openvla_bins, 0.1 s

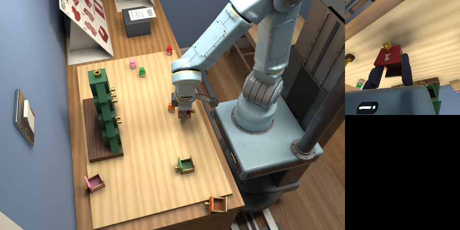R 40 -2 1014, 0 61 79, 2 79 -61, 39. Camera 1678, 0 -61 -79

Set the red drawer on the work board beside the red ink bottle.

122 119 130 128 127 127 125
